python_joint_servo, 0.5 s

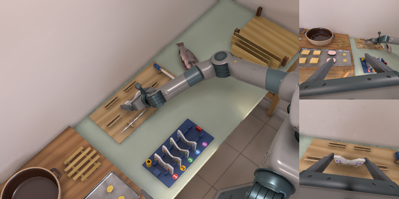R joints 71 15 -91 75 -151 71 85, 829 -74 54, 67 -13 -73, -19 -98 0, 124. L joints -10 53 48 136 -93 85 22, 457 445 311, 71 -37 -60, -19 -92 35, 128. Torso joints 762. Base. Camera 158 713 1619, 32 -45 -84, -84 -54 -3
right.servo_j([1.231, 0.256, -1.588, 1.305, -2.636, 1.234, 1.482])
right.gripper.move(0.124)
left.servo_j([-0.178, 0.919, 0.843, 2.368, -1.628, 1.491, 0.386])
left.gripper.move(0.128)
torso.move(0.762)
base.move(0.000, 0.000, 0.000)

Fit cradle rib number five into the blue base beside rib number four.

right.servo_j([1.227, 0.253, -1.589, 1.292, -2.639, 1.223, 1.480])
right.gripper.move(0.084)
